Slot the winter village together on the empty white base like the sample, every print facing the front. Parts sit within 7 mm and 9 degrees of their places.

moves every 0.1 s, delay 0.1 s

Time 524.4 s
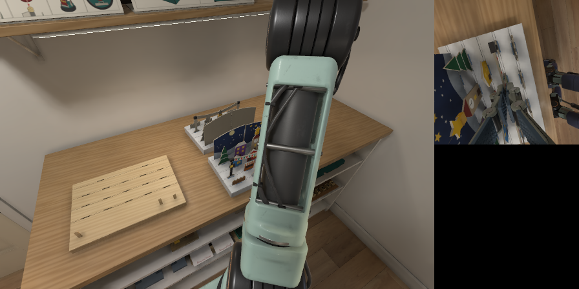C542 R552633390500600500546500411002e527519319 E473543

hold
R501500500501500499500
hold
R500501500501500499500
R500503501500500499500
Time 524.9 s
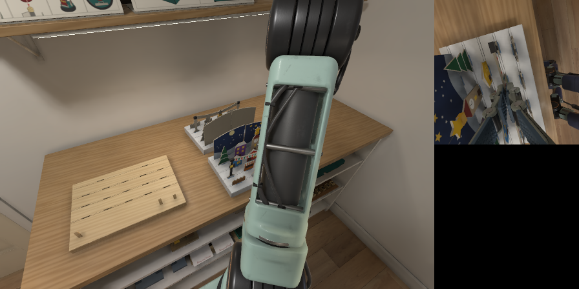C542 R552633390501600501546501411002e527518318 E473543

R500503500500500499500
R500503500
R500503500501500499500
R500503500
R499502500
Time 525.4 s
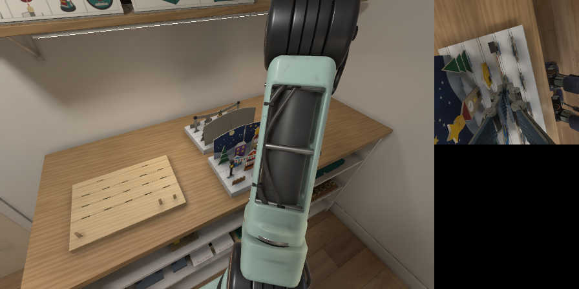C542 R552635390502600502546500411002e526518318 E473543

hold
hold
hold
R500500500500500500512
hold
hold
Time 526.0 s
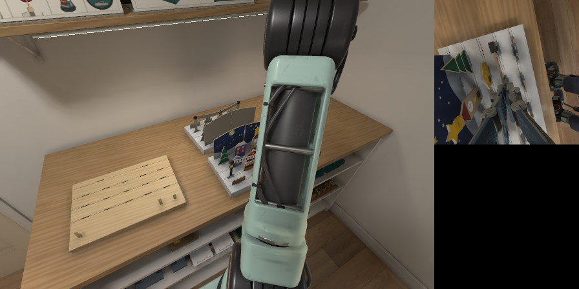C542 R552635390502600502546500411003e526518318 E473543

hold
hold
hold
R500497500
R500492500
R500486500
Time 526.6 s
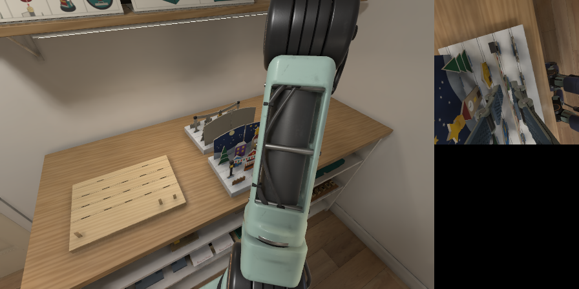C542 R552634390502600502546500411018e526518318 E473543

R500481500
R508474495
R521466486
R532462479499500500540
R535464477499500501540
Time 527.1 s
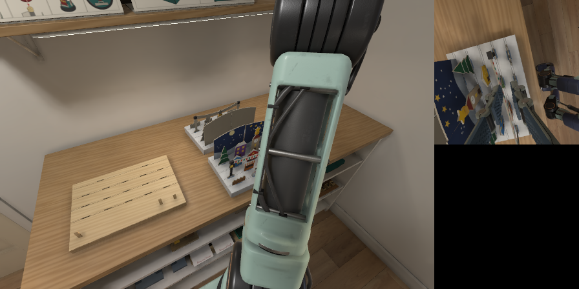C542 R558620386502600502546501411018e526515312 E473543

R532469479500500501540
R527475482500500500540
R520481487499500499540
R513488492499500500540
R508493496500500500540
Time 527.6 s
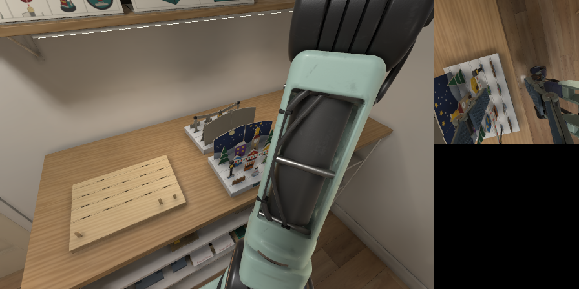C542 R572606377502600501546500411077e529511303 E473543

R504497498500500500540
R500500499500500500539
hold
hold
hold
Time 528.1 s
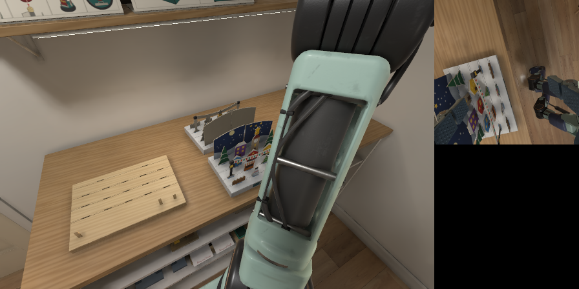C542 R574605376502600502546501411138e530511302 E473543

R500500501
hold
hold
hold
hold
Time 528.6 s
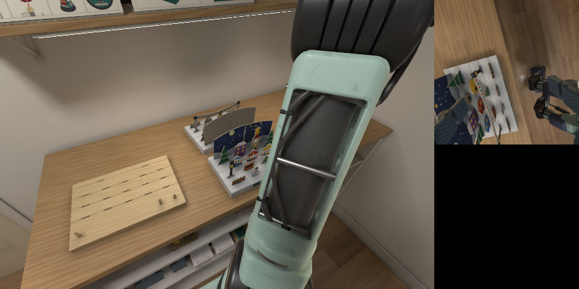C542 R574605376502600502546501411138e530511302 E473543

hold
hold
hold
hold
hold
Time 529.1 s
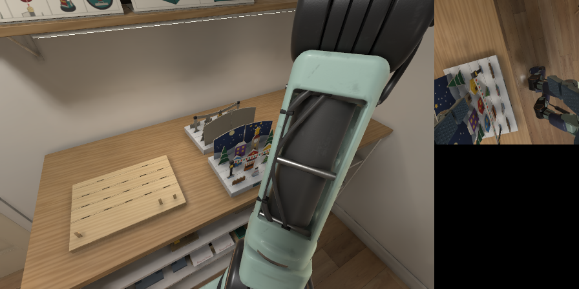C542 R574605376502600502546501411138e530511302 E473543

done
